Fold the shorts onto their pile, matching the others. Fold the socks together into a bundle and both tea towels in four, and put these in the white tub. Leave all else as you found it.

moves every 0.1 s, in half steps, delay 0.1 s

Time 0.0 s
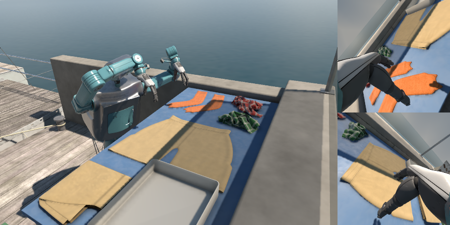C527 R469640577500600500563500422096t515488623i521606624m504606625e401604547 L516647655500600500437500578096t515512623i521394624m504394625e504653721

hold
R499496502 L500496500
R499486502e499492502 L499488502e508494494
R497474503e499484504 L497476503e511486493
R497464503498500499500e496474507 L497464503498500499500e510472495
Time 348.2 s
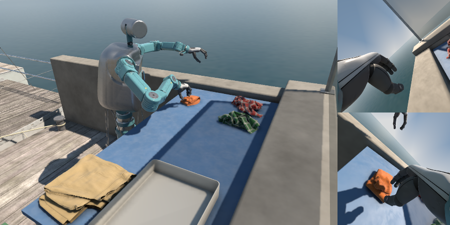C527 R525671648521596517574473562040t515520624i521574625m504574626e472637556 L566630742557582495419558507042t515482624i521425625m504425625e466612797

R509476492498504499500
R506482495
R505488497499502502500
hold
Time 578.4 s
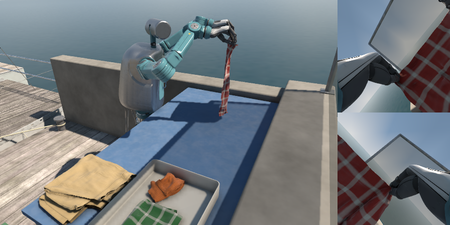C527 R584566578569571485571430499000t513543624i522547625m504545624e491590541 L598567646569571486437569535000t515457624i521451625m504455624e540569732

hold
hold
hold
hold
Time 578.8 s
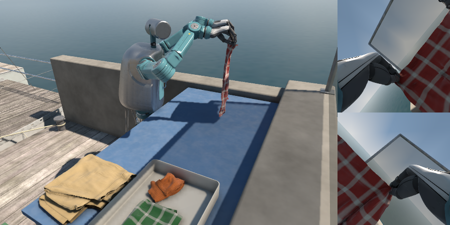C527 R584566578569571485571430499000t513543624i522547625m504545624e491590541 L598567646569571486437569535000t515457624i521451625m504455624e540569732

hold
hold
hold
hold
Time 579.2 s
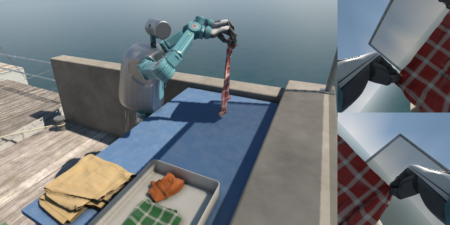C527 R584566578569571485571430499000t513543624i522547625m504545624e491590541 L598567646569571486437569535000t515457624i521451625m504455624e540569732

hold
hold
hold
hold
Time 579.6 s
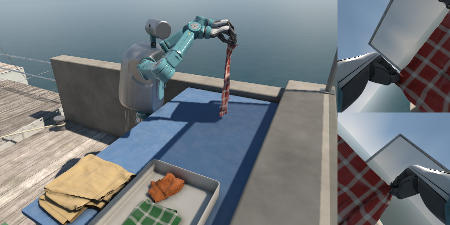C527 R584566578569571485571430499000t513543624i522547625m504545624e491590541 L598567646569571486437569535000t515457624i521451625m504455624e540569732

hold
hold
hold
hold
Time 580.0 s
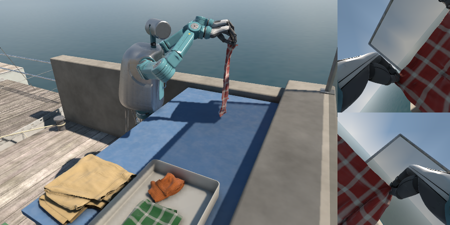C527 R584566578569571485571430499000t513543624i522547625m504545624e491590541 L598567646569571486437569535000t515457624i521451625m504455624e540569732

hold
hold
hold
hold
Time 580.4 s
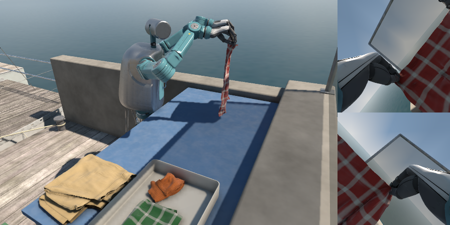C527 R584566578569571485571430499000t513543624i522547625m504545624e491590541 L598567646569571486437569535000t515457624i521451625m504455624e540569732

hold
hold
hold
hold
